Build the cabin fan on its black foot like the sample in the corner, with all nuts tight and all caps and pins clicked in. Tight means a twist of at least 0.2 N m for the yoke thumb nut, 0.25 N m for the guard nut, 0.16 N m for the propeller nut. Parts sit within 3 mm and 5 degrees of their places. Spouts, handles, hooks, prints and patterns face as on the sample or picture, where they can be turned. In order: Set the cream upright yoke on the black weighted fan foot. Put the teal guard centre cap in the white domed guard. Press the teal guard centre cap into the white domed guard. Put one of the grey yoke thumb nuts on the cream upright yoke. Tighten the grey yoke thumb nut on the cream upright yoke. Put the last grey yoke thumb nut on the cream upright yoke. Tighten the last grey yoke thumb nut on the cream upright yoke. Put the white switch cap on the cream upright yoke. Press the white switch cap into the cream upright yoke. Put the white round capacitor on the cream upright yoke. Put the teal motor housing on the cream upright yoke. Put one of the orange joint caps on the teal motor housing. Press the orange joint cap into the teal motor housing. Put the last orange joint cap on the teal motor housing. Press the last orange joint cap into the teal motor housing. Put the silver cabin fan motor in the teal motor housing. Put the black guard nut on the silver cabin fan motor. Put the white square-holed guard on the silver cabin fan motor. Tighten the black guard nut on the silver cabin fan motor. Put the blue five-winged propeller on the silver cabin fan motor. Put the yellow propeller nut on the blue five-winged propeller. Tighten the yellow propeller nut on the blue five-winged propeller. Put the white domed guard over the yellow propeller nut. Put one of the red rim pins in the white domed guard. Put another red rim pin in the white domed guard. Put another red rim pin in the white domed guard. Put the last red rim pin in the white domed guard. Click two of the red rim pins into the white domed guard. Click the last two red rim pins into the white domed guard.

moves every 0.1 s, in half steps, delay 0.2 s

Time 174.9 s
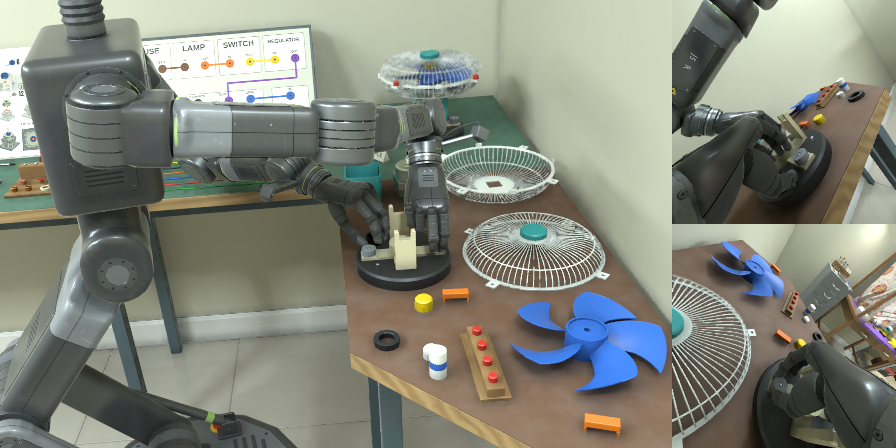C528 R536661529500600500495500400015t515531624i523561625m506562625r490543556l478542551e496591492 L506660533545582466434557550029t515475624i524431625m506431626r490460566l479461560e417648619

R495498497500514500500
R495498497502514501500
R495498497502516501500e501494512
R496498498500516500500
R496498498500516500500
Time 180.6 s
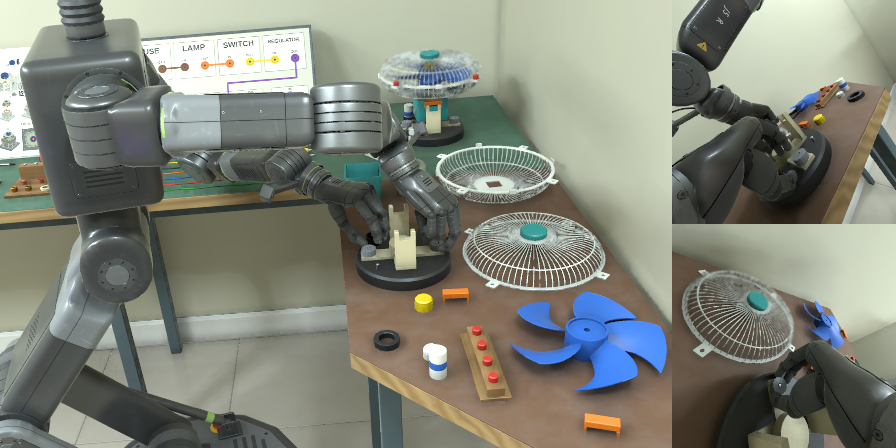C528 R536660529500600500578501438019t515528625i524562626m506562626r490540566l478539559e498580474 L506660533545582466434557550030t514476623i524431625m506431626r490460566l479461560e417648619

Rm499486493r500500497l501501497
Rt504526490i496484494m500488495r500500497 Lt501515502
Rt503522492i497486495m500490496r500500497l500500498
Rr500500497l500500498 Lt501514502
R498498499l500500498
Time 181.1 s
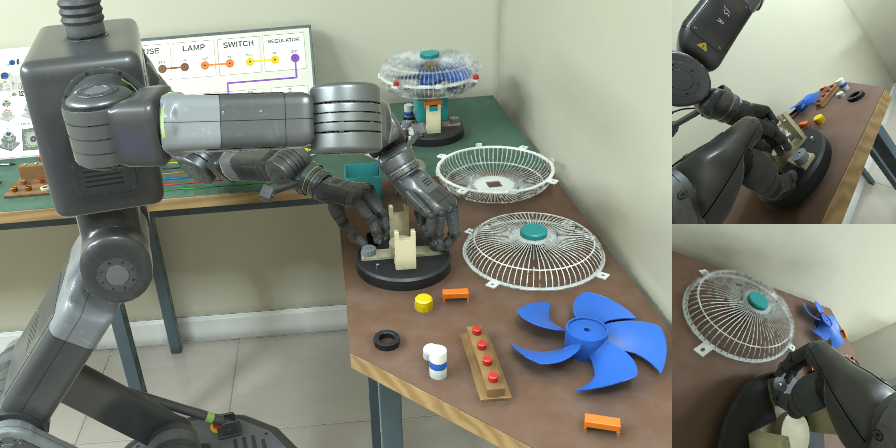C528 R535660529500600500578500438016t514531624i524562626m506562625r490540561l479540555e498580474 L506660533545582466434557550029t515475623i524431625m506431626r490460566l479461560e417648619

Rr500501498l500501498
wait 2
Rr499501499l500501499 Lt501514503
hold
R498498499500506500500 Lt502514502
R498498499500512500500t504523492r500501499
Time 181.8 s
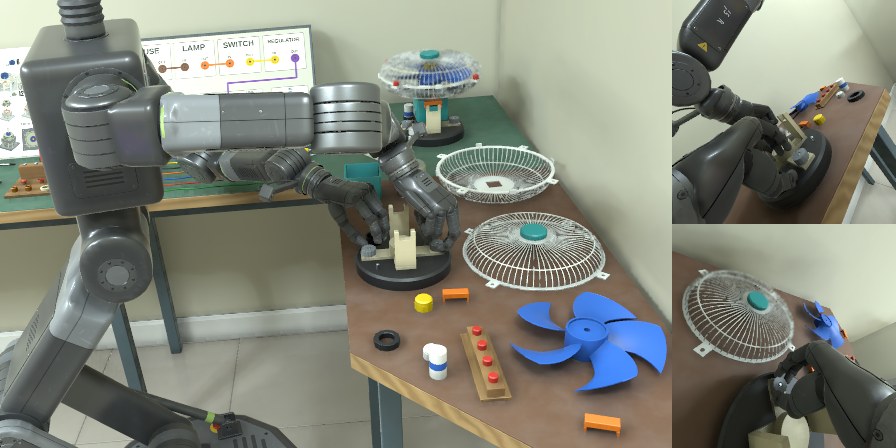C528 R535660529500600500578500438016t514531624i525561626m506562625r490541557l478542552e498580474 L506659533545582466434557550028t515474625i524431625m506431626r490460566l479461560e417648619

R498498499500516500500t504524491i496485494m500489495 Lt502515501
R498498499500518500500r500501499 L498514499t501515501
R498498499500518500500t505526490i496484494m499488494r500501499
R498498499500516500500t506529489i497482494m499486494
R498498499500516500500t507531487i497480493m499485493 Lt501515501
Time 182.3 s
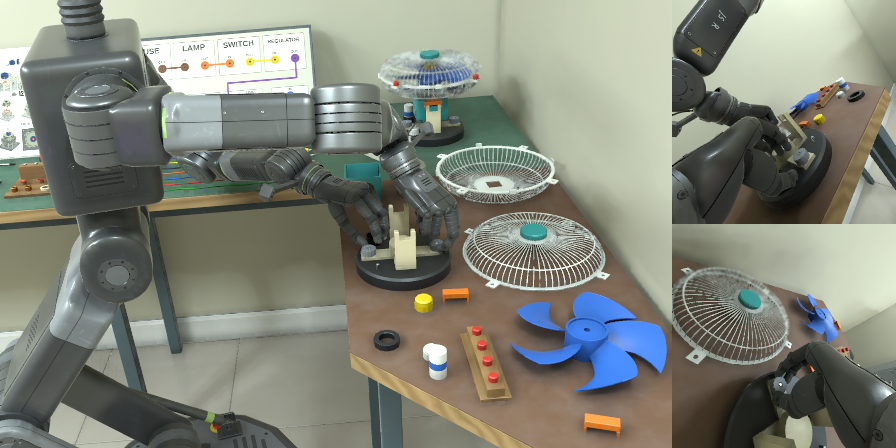C528 R535660529500600500569500428016t513531624i524562626m506562625r490543556l478542551e498581477 L506660533545583466434556550029t515475624i524431625m506431626r490460566l479461560e417648619

R498498499500518500500
R498498499500518500500t509531487 Lt501516501
R498498499500518500500
R496498498499518502500
R498498499500518500500t512532487
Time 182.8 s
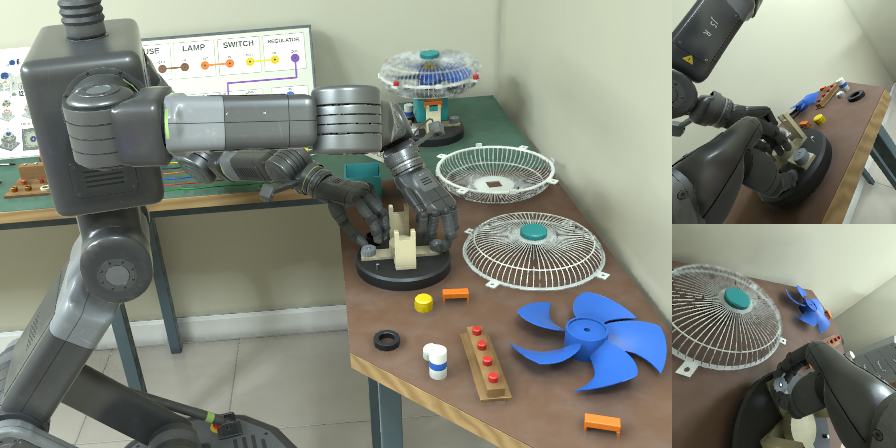C528 R535660529500600500557500418015t510531624i526560626m506562625r490543556l478542551e498583480 L506660533545583466434557550029t515475624i524431625m506431626r490460566l479461560e417648619

R498498499500516500500
R498498499500516500500 Lt500515502
R498498499500514500500
R498498499500510500500t514532486i494482492
R496498498502506501500 Lt500515501
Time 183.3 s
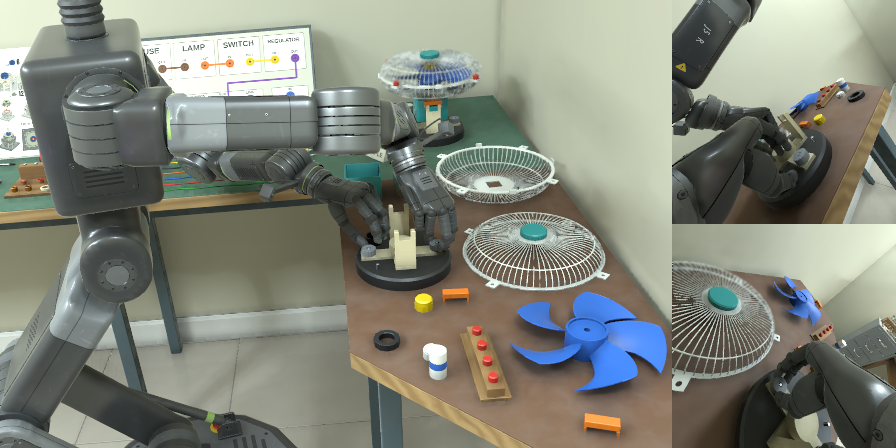C528 R535660529500600500545500411014t511531624i526560626m506562625r490543556l478542551e498584483 L506659533545582466434557550029t515475625i524431625m506431626r490460566l479461560e417648619

R496498498502506501500
R496498498500506500500
R496498498500506500500
R496498498499508502500
R496498498499508502500
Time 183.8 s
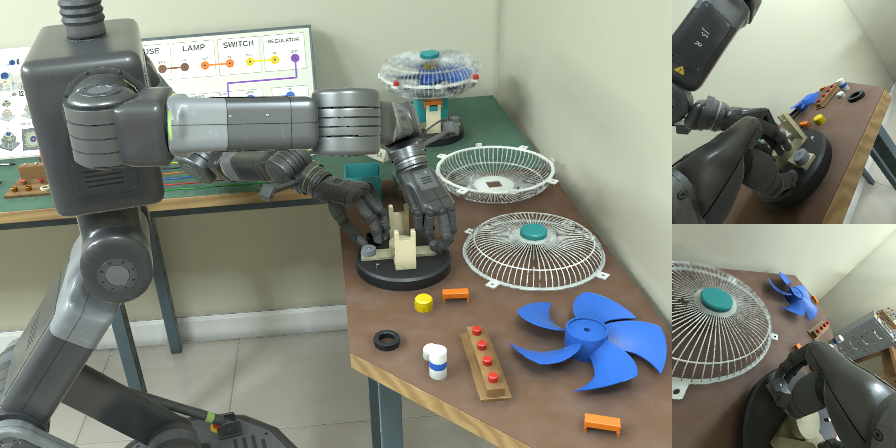C528 R536660529500600501541500409015t511531624i523561626m506562625r490543556l478542551e498585483 L506659533545583466434556550029t515475624i524431625m506431626r490460566l479461560e417648619

R496498498500506500500t514532486
R496498498500506500500
R496498498500508500500 Lt500516501
R496498498500508500500
R496498498500506500500
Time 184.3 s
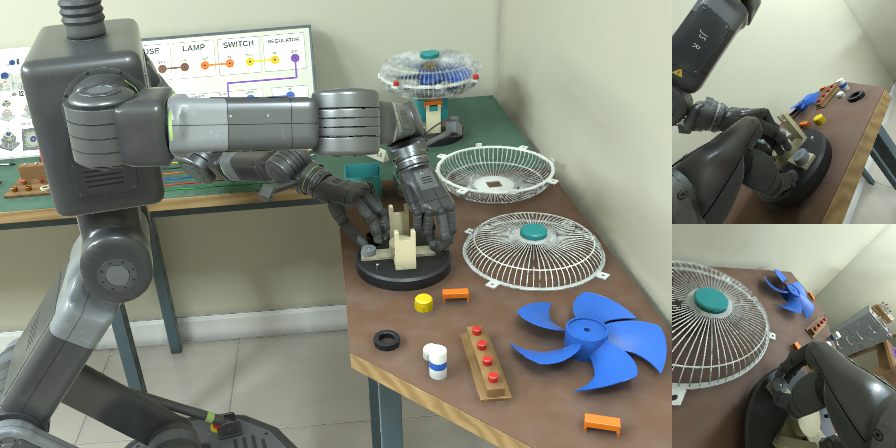C528 R536660529500600500536500407015t513531624i523561626m506562625r490543556l478542551e498585485 L506659533545582466434557550029t515475624i524431625m506431626r490460566l479461560e417648619

R498498499500500500500
hold
Lt499515501
hold
Rt514533485
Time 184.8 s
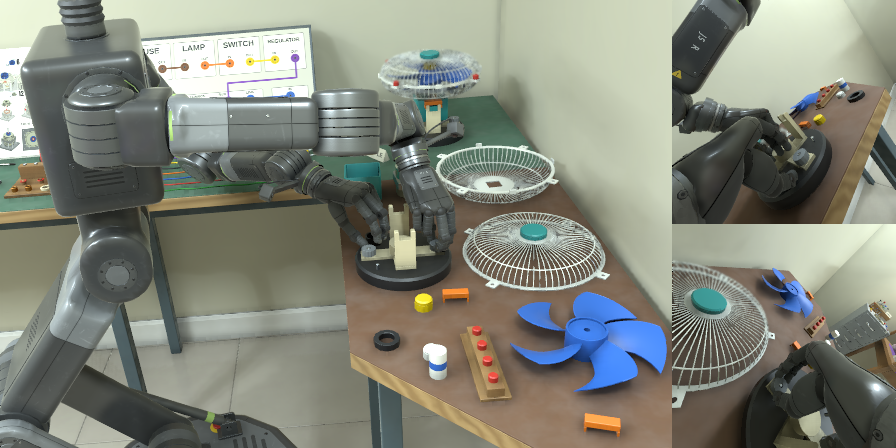C528 R536660529500600500535500406015t513531624i523561626m506562625r490543556l478542551e498585485 L506660533545582466434557550029t515475624i524431625m506431626r490460566l479461560e417648619

Rt513531487i497482493
R498498499500492500500t507516495i499491497m499493497
R498498499500480500500t499500500i500501500m500500501
R498498499500480500500t499499500m500501500
R498498499500490500500t499499500i499501500m500501500 Lt500516501
Rt500499499i499501499m500502499
Rt500497500i499503500m500503500
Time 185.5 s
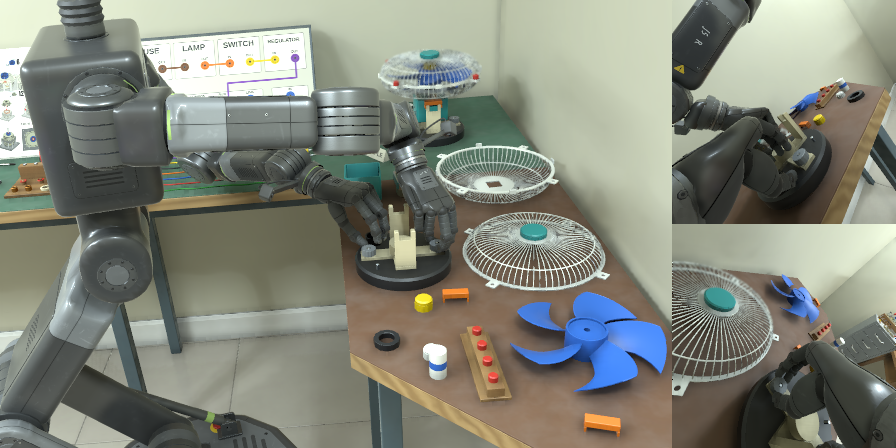C528 R536660529500600500546500411020t513528625i524563626m506564626r490543556l478542551e498584483 L506660533545582466434557550029t514475624i524431625m506431626r490460566l479461560e417648619

Rt501494500i500508500m500508500r500499502l500500502
Rt501495500i500508499m500506500r500498506l500500503 Lt500515501
Rt501498500i501504499m500502500r500499505l500499503
R498496499t501499500i501502500m500501500l501498505 L497510501t501520501i500496500m500496500
R498484499t501496500i500504500m500504500r500498503l501498504 L497500501t501527500i500490500m500490500
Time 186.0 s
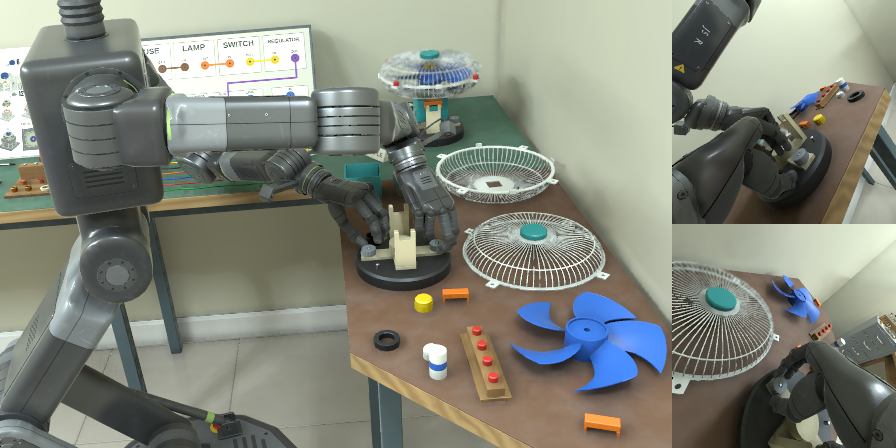C528 R535660529500600500546500411033t514523624i523571625m506570625r490541561l478541554e498584483 L506660533545582466434557550029t515475624i524431625m506431626r490460566l479461560e417648619

R499466497500506500500r500498504 L495486502t501535498i500485500m500485500
R499442488500520500500i500502500l500500502 L486464511504494506500t501541495i500483500m500483500
R494426471500534500500e502454490 L476450526506488512500t501541492i500483500m500483500
R489428444500546500500r500501501l500500501e499432473 L466440548504482515500t501511499i500483500m500483500
R487444416500550500500r500501501e497430454 L456452570507480519500t500496502m500485499
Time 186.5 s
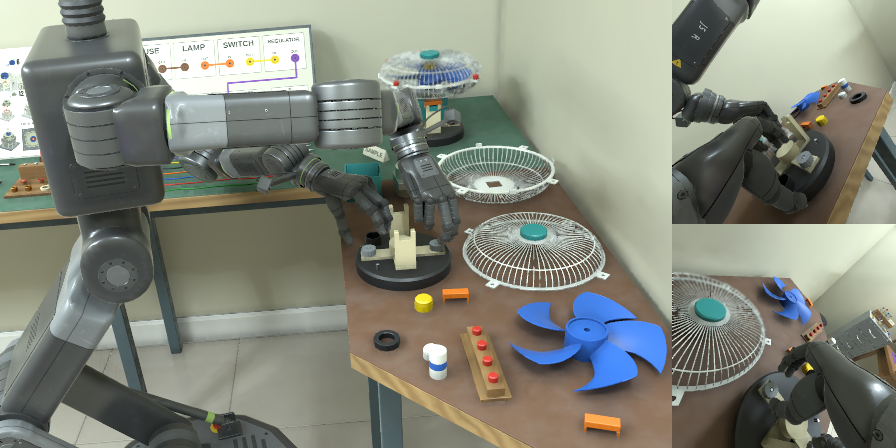C528 R535650526500600500534500406040t515519624i524575625m506574625r490539565l478540559e498578481 L504653536543585469430553548093t516517620i524410626m506410626r490460566l479461560e417648620

R484470397500552500500e495452436 L455466585508478521500t499490504i500492499
R482492389499554502500e493478426 L463476593508478521500
R482508388499554502500 L472482597508478521500m500499500
R483522390499552502500 L479490601508478521500
R483530392499552502500 L489496603508478521500
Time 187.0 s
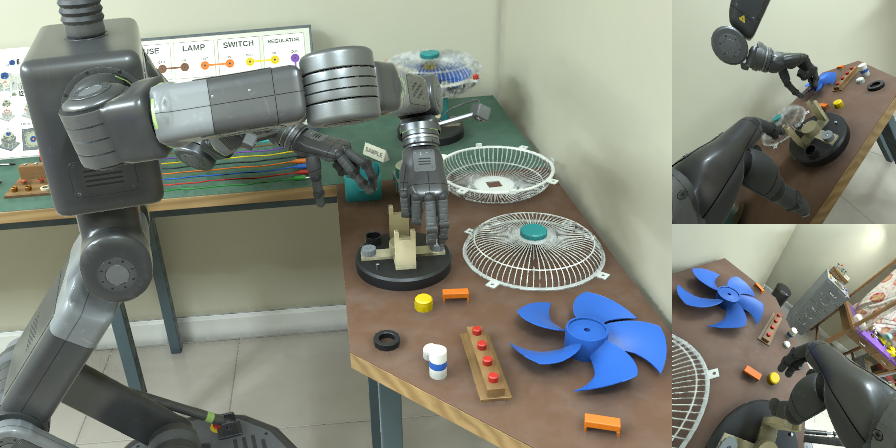C528 R531643501501600500487501401040t515519624i524575625m506574625r490540566l478539559e496568464 L494645558532593482414536536096t516512623i524396625m507395625r490460566l479461560e413642631

R484534393500552500500 L499500604508480521500
R483540395500552500500 L508504604506478520500
R485544402500552500500 L518506602506478520500
R485546411500548500500 L526510599508478521500
R488546423498542499500 L534512596508480521500
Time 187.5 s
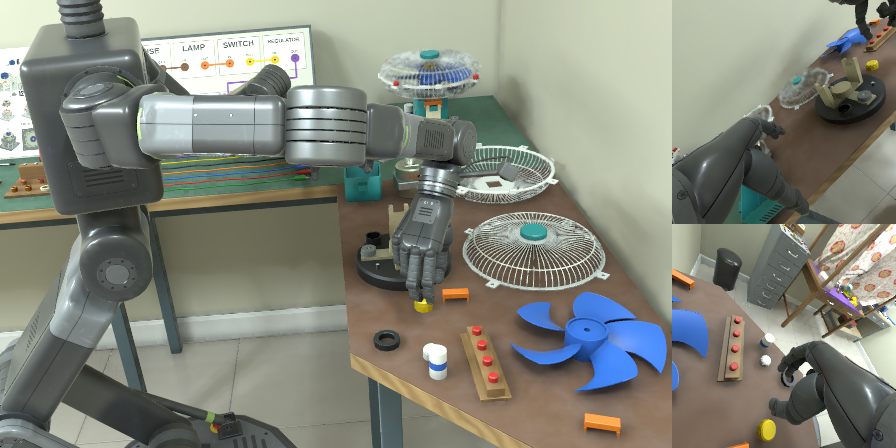C528 R526654473500600501443501418040t515519624i524575625m506574625r490540566l478539559e491574445 L495646586516598492403517519096t516511623i524396625m507395625r490460566l479461560e410634643

R491538449498530499500 L539516585507480519500
R495524473500518500500 L537520571506482516500
R497510492500508500500 L527520546504488511500
R498502499 L515514525504494506500
L505508509
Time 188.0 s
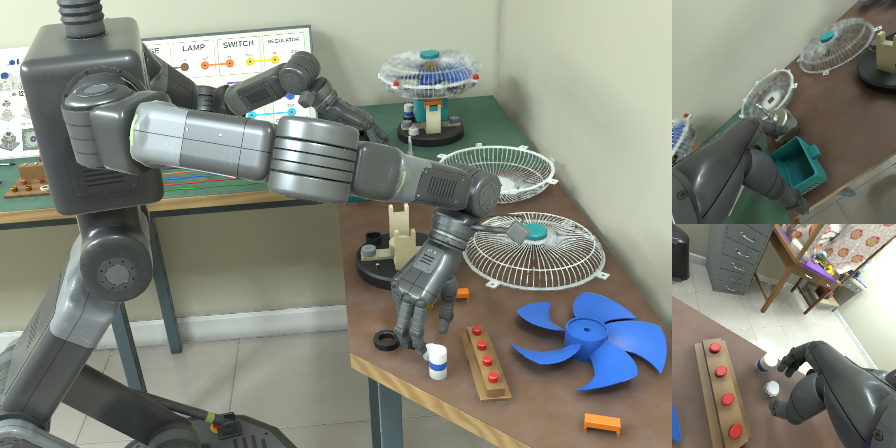C528 R524662461500600500425500434041t515519624i524575625m506574625r490540566l478539559e488579439 L504651606501600499400501504096t516511623i524396625m507395625r490460566l479461560e415629645

hold
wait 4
R497496501
hold
hold
R499500502m500499500
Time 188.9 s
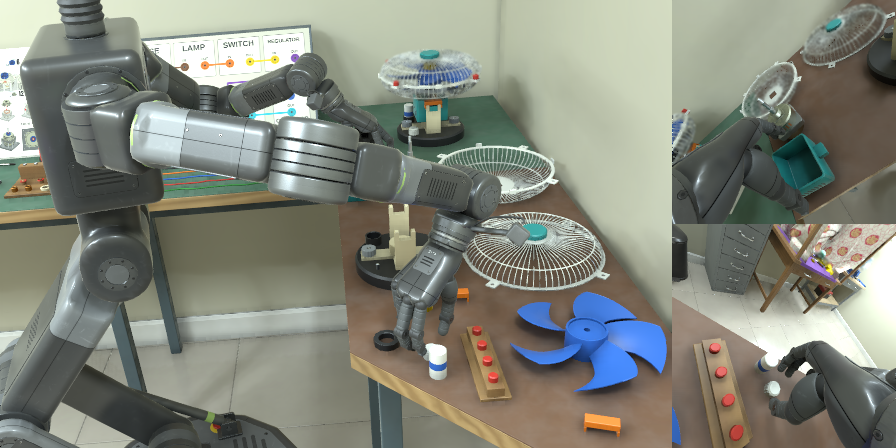C528 R524662461500600500425500434041t515519624i524575625m506574625r490540566l478539559e488579439 L505652607500600500400500503096t516511623i524396625m507395625r490460566l479461560e416629645

R499508502t500505500i500495500m500495500
R499518502
R497524501499500502500i500495500m500495500
R497522501t500504500i500495500m500495500
R498512499i500495500m500495500
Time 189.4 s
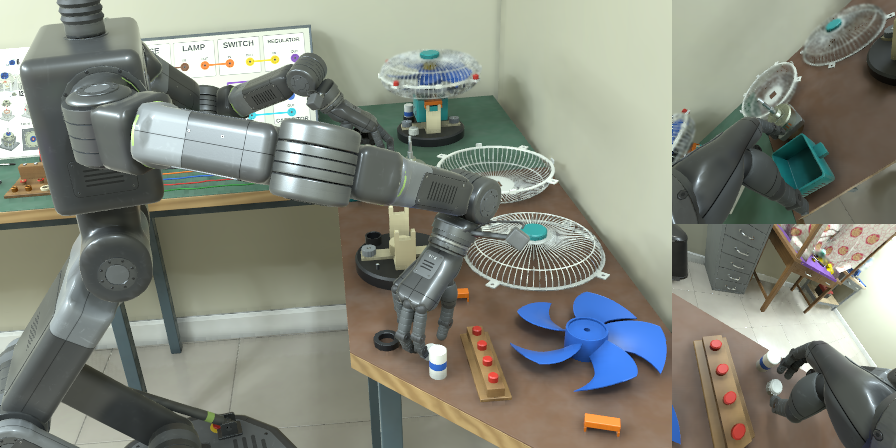C528 R524666462500600500425500434031t515523624i524570625m506569625r490540566l478539559e489581440 L505652607500600500400500503096t516511623i524396625m507395625r490460566l479461560e416629645

Rt500504500i500495500m500495500
Rt500504500i500495500m500495500
Rt500504500i500495500m500495500
Rt500501500i500495500m500495500
Rt500502499i500499499m500499499
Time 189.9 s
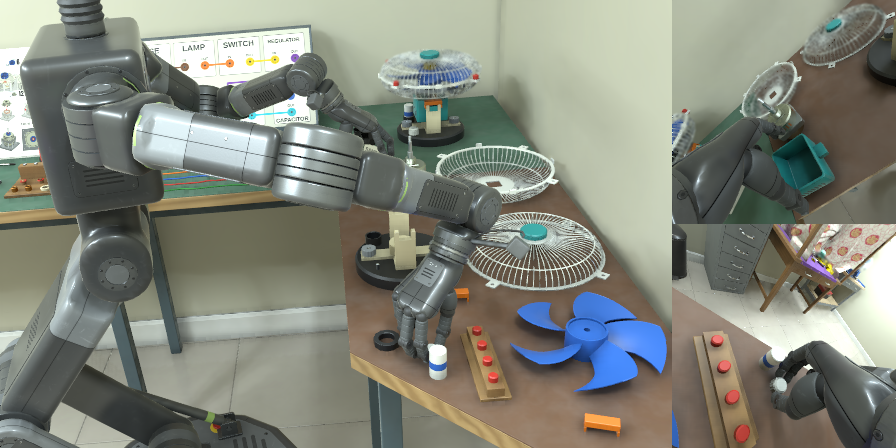C528 R524668461499600500425499434019t515528625i524562626m506562626r490540566l478539559e489582441 L505652607500600500400500503096t516511623i524396625m507395625r490460566l479461560e416629645

Rt501509498i499497499m500498498r500500499l501500499
R497492501t501515496i499496498m500496497r500500497l501500497
R496480503t501515496i499494498m500494498
R482466509500496500500i499492498m500493498r500500497l500500497
R458454522500492500500r500500497e492468480
